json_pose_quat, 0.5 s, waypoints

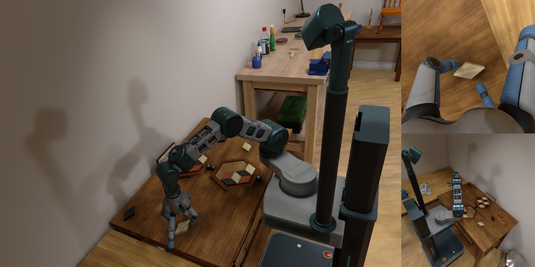R 450 323 44, 0 0 -100, 97 24 0, 61, tips 0 -40 158, 124 0 138, 0 40 158, -124 0 139. Base. Camera -120 911 968, 47 -70 -54, -87 -47 -16
{"arm": {"position": [0.450, 0.323, 0.044], "rotation": [0.001, 0.617, 0.787, 0.001], "gripper": 0.061, "thumb": [0.000, -0.040, 0.158], "index": [0.124, 0.000, 0.138], "middle": [0.000, 0.040, 0.158], "ring": [-0.124, 0.000, 0.139]}, "base": [0.000, 0.000, 0.000]}

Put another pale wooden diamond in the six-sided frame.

{"arm": {"position": [0.451, 0.324, 0.021], "gripper": 0.038, "thumb": [0.000, -0.028, 0.158], "index": [0.124, 0.000, 0.139], "middle": [0.000, 0.028, 0.158], "ring": [-0.124, 0.000, 0.138]}}
